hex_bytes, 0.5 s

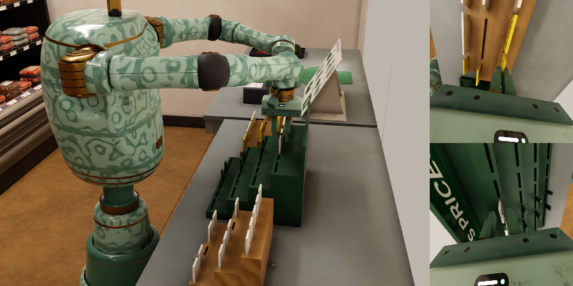R 183 576 1380, -1 100 0, -98 -1 20, 24. L 230 610 1761, 0 100 0, 98 0 -20, 4. Base. Camera 778, -1 39 92, 100 1 0

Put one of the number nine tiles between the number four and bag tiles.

A5A83564D800800800C8563F824476800800800FFF800800800
